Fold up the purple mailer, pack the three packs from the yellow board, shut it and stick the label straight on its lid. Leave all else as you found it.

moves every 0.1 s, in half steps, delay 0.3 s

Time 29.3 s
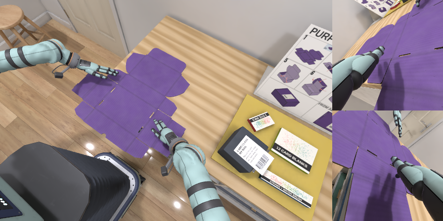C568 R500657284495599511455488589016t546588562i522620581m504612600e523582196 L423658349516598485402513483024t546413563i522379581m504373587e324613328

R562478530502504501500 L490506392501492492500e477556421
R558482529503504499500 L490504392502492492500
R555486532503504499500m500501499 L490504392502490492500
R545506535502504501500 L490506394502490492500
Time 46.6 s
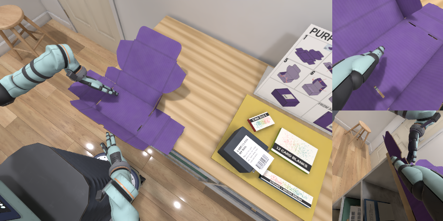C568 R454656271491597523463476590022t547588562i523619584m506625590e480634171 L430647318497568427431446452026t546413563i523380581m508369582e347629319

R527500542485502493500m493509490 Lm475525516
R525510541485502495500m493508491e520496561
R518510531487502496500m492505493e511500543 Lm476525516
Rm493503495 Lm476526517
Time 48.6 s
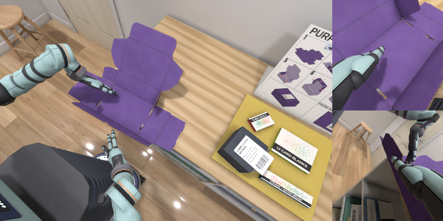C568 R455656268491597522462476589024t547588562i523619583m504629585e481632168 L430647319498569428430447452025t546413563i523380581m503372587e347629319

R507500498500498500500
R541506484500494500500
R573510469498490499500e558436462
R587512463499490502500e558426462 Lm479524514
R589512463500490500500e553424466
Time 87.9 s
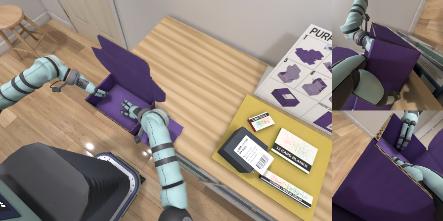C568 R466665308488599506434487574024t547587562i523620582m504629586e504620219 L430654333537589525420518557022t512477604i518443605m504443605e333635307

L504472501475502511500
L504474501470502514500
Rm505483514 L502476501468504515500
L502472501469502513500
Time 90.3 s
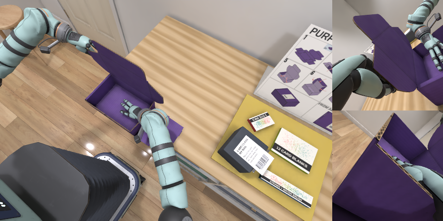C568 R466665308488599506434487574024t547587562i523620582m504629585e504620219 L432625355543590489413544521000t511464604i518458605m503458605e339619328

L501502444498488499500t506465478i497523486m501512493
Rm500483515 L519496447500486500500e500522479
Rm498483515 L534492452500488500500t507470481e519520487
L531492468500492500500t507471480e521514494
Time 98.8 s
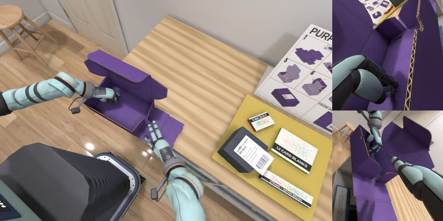C568 R493643272487594532463466586023t547588562i522620582m503626589e515589171 L444657323515599503403515479000t510463601i519461605m502458604e344635311

R507548418496510499500
R508552423496514499500
R504564440496514499500
R498576461496514499500m500499500
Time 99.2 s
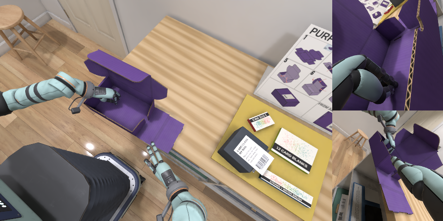C568 R494651255485594530458467584023t547588562i522620582m503626590e508590158 L444657323515599503403515479000t510463601i519461605m502459604e344635311

R496580480497518497500m500503496e468546490
R497574491498522499500m500503496e473544498
R497544497500516500500
hold
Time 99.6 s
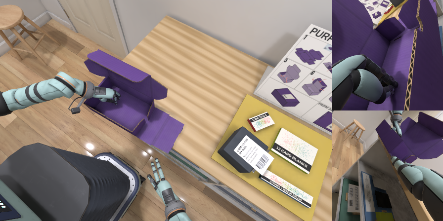C568 R495667243489595530468468589022t547588562i522620582m503625591e498596148 L444657323515599503403515479000t510463601i519461605m502458604e344635311

R497498501
hold
R500496506
R512494533
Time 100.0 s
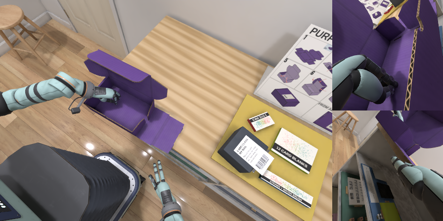C568 R495675242492595531476468592023t547588562i522620582m503626589e493603148 L444657323515599503403515479000t510463601i519461605m502458604e344635311

R523490560
R524472558498494499500
R517450539498490499500
R511430525500484500500
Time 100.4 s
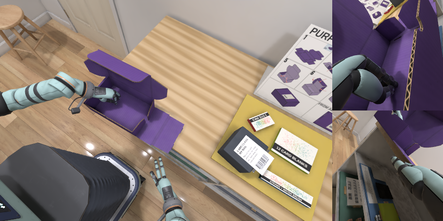C568 R497675247492595531476468592023t547588562i522620582m503626589e496604150 L444657323515599503403515479000t510463601i519460605m502458604e345635311

R505420518502480501500
R498418525500476500500m500503495
R491424535500472500500m500504494e534464532
R482430545500472500500m500505493
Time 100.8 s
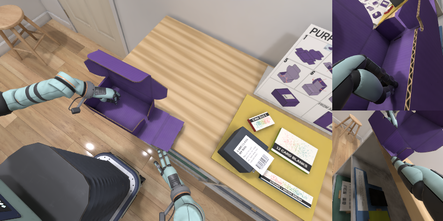C568 R500663255489595529467469589023t547588562i522620582m504626590e505598158 L444657323515599503403515479000t510463601i519461605m502459604e344635311

R476438549500472500500m500505493
R469448557502472501500m500505492
R461456563500474500500m500506491
R455468568498476499500m500506491 L494514498m500499502
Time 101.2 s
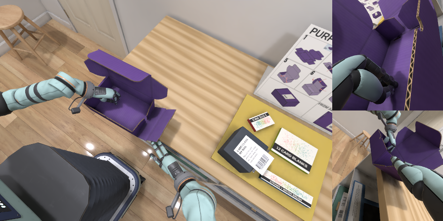C568 R498648263484595526449470581023t547588562i524621581m504625590e512591164 L444657323515599503403515479000t510463601i519461605m502458604e344635311

R455480570496478499500i496500500m500505491 Lt500499500
R454492565494482494500
R456500559489486488500m500501496
R464508547483490482500m500501496
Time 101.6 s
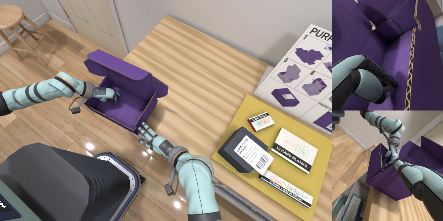C568 R490640276480596521434471569024t547588562i523621581m503628587e517593179 L444657323515599503403515479000t510463601i519460605m502458604e344635311

R475516534479494474500m500501498
R484520522477498472500
R492522512477500472500m500499502 Li499502499
R499522504477500472500i500499501
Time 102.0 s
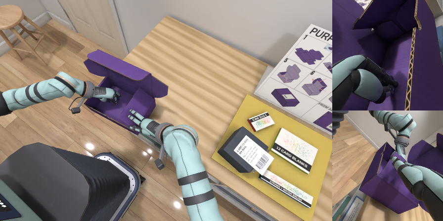C568 R482641288489599509425486564025t547588562i522621581m504631580e520596198 L444657323515599503403515479000t510463601i519460605m502458604e344635311

R503518499480502477500m499499503
R500500500495502494500m499499503 Lm500500501
R498482499510500514500m499498504
R501476496518500523500
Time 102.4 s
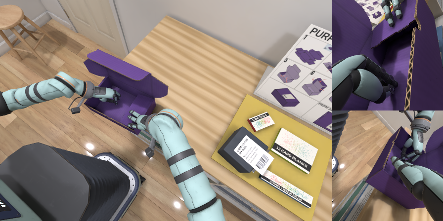C568 R481646289509599492424512564026t547588562i523621580m504631581e521593211 L444657323515599503403515479000t510463601i519460605m502457604e344635311

R506478494522500524500m500498503
R519482485521500526500m500498503 Lt500499500
R530486478521500526500m500500501
R540490475522500524500m500499502 Lm501501501
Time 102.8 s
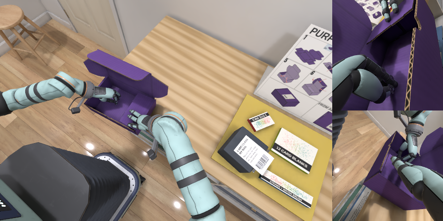C568 R481643289500600500424500565025t547588562i523620581m503630584e521593208 L444657323515599503403515479000t510463601i519460605m502458604e344635311

R545496472522500524500
R546500473521500526500m501498502 Lt500499500
R550504474521500526500m501499500
R552508475521500526500m501500500
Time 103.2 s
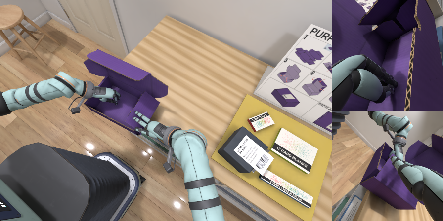C568 R488641285481597516426475562024t547588562i523620582m503630585e520596195 L444657323515599503403515479000t510463601i519460605m502458604e344635311

R547508477520502523500 Lt500499500
R528504486513502512500
hold
R500498500500500500500 Lm500500501
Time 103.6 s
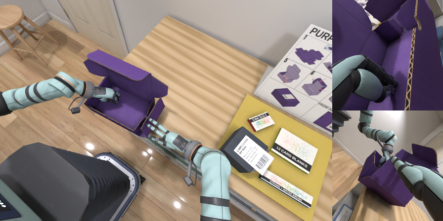C568 R499642279463587531433451556024t547588562i523620582m504629586e516603186 L444657323515599503403515479000t510463601i519460605m503458604e344635311

hold
hold
hold
Rt511493503i499499501m500499500
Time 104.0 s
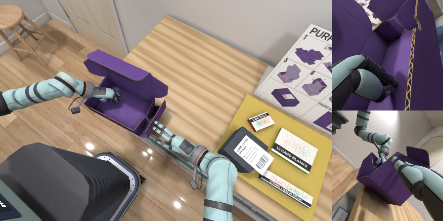C568 R501643278460585535435447555024t547588562i523620582m504629586e514606185 L444657323515599503403515479000t510463601i519460605m503458604e344635311

Rt525469515i498496504m500496502
Rt519439529i496492507m500492504
Rt491415533i496491507m500488504
Rt451409518m500489502
Rt446433501 Lt500500499
Rt462462491m500495499
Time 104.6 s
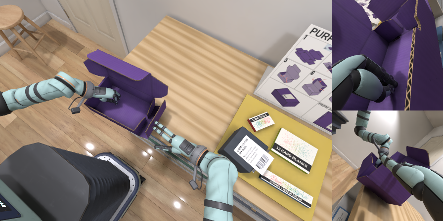C568 R501643278460585535435447555043t567564575i521616585m504624588e514606185 L444657323515599503403515479000t510463601i519460605m503458604e344635311

Rt483484491m500497500
Rt493494495
Rt497497497 Lt500499500
R498498508t498502501i500497503m500497503e497512510
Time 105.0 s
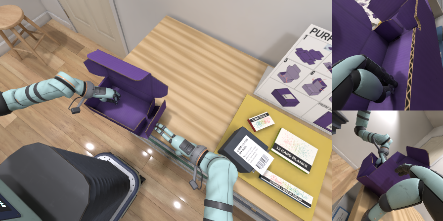C568 R501643278460585535435447555080t520475594i518610590m504613591e514606185 L444657323515599503403515479000t510463601i519460605m503458604e344635311

R498500546501500503500t499508506i500492507m500491507e490536545
R495502582506500506500t500511509i500488509m500488509e487546580
R469498576511500512500t500510507i500487509m500487508e475552565
R444494551514502517500t500507505i500486509m500487508e464556535
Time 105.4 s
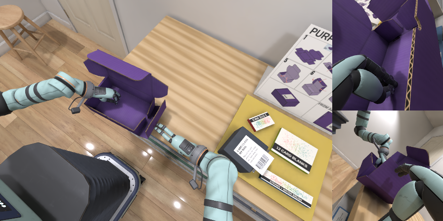C568 R501643279459585535435447555080t513469589i518610590m504610591e514607186 L444657323515599503403515479000t510463601i519460605m503458604e344635311

R439494533515502517500i500487507m500488506e465546518
R446496525513500512500t500504502i500486505m500489504
R450498524t500504502i500487502m500488501
R455500523499500497500t500506504i500490501m500489501
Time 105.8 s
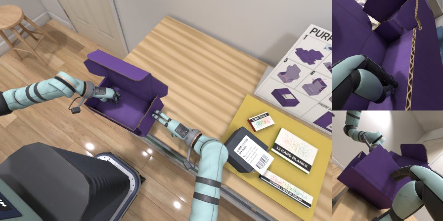C568 R495643294452578540441437551080t513480598i518596601m504596601e508618198 L444657323515599503403515479000t510463601i519460605m503458604e344635311

R459498523491496489500t500507503i500495500m500494500
R463496524483492480500t500510503i500494500m500494500
R466496523479496474500t500514502i500495500m500495500
R469498518477498472500t500513501i500495500m500495500
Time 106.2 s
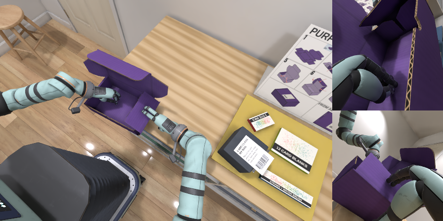C568 R484643299448573544444432548080t513485601i517581605m504582605e504623201 L444657323515599503403515479000t510463601i519460605m503458604e344635311

R479498512483496476500t500510500i500495500m500495500
R487498508489492482500t500508499m500495500
R487498506490488486500t500506501i500492500m500495500
R487500506488488486500t501518499i500484498m500491499
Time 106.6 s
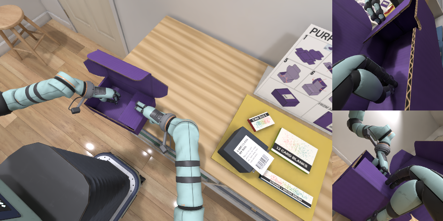C568 R477643304461587530432451554063t513499605i517575605m504576605e509616208 L444657323515599503403515479000t510463601i519460605m503458604e344635311

R489504507484494478500t502529495i500478496m500487498
R492508506481498473500t502529493i500479495m500488498
R493506502486494477500t501522495i500487498m500491499
R493506502489490482500t501521495i500489499m500492500 Lm499499502
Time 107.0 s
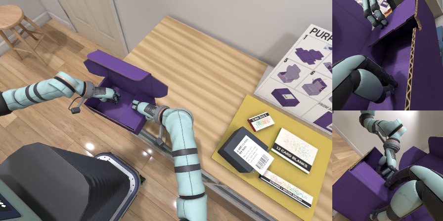C568 R475643305471594520422465552046t513509605i517567605m504570605e512611214 L444657323515599503403515479000t510463601i519460605m503458604e344635311

R492508504490488484500t500513497i500496500m500497500
R492510504490490484500t500507499i500499500m500500501
R493516502490494484500t499502500i500501500m500502500
R496522501492496485500t499501500
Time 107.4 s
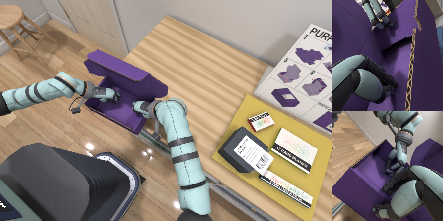C568 R475645305487599508416485552025t514517604i517553603m504557603e514605221 L444657323515599503403515479000t510463601i519460605m503458604e344635311

R500524500t500501500
R503522499499500497500t500501501i500504502m500503502
R503520497t500508499i500500501m500501501
R505518497t501516497i500493498m500497500
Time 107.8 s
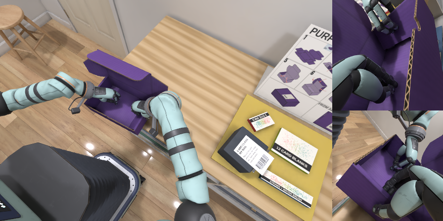C568 R475648305499600501412499548026t513517604i517554604m504557603e514603226 L444657323515599503403515479000t510463601i519460605m502458604e344635310

R505514497t502527490i500483494m500492497
R505510497t503532486i499478491m500489496
R506508495503500505500t503532486i499478491
R508504494505500510500t503532486i499477491m500489497
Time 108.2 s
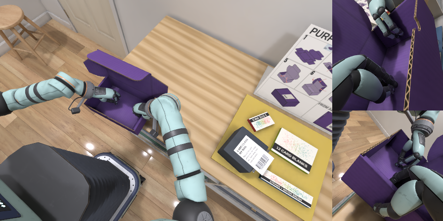C568 R476653305500600500412500548023t513521604i518556605m504558604e513605225 L444657323515599503403515480000t510463601i519460605m502458604e344635310

R512502495508500515500 Lm500500501
R510500495509500518500t504528487
R503498497t504527486i498478490m501489496
Rt503525487i498479490
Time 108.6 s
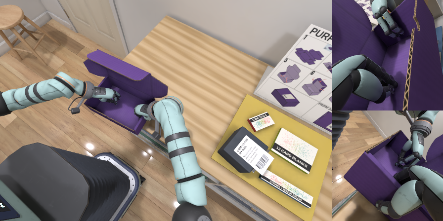C568 R477653304496600503412495548015t513527603i517554604m503555604e513606223 L444657323515599503403515480000t510463601i519460605m502458604e344635310

Rm500491497
Rm500491497 Li500501500
Rt504526486m500491496
hold
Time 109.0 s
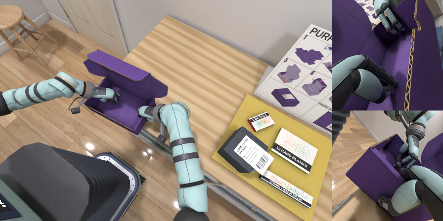C568 R478653303488599507413486547003t514533601i518548603m504549603e513608220 L444657323515599503403515479000t510463601i519461604m502458604e344635310

hold
hold
hold
hold
hold
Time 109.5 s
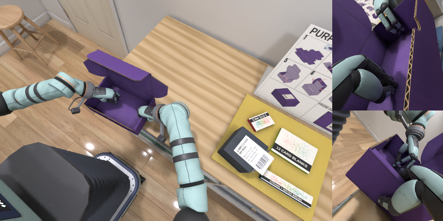C568 R478653303488599507413486547003t513532602i518548604m504549603e513608220 L444657323515599503403515480000t510463601i519461604m502458604e344635310

Rm500490494
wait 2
R499500497514502494500t503520491i499485493m500492496
R497504497529506488500t502515494i499488495m500494497 Lt500499500
R495506494534506486500t502512496i500490496 Lm500500502
R497508495536506484500t502510497i501492497m500495497
R497510497535506484500t502508497
R497512497532506485500t502507498m501495497
